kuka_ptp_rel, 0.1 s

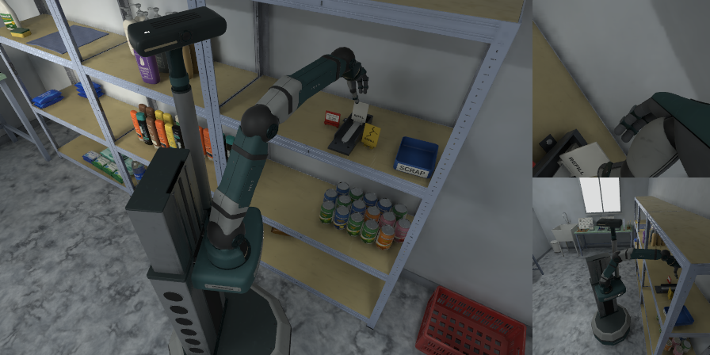R joints -52 21 67 44 -20, 461 523 133, 31 5 -95, 36 92 17, 42, tips 15 16 124, 20 74 125, 4 73 125. Torso joints 504. Base. Camera 270 -602 768, -10 72 -69, 99 12 -2

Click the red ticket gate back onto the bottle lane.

PTP_REL {A1 -1.29, A2 -2.09, A3 2.62, A4 0.14, A5 -0.38}
GRIP(41.8)
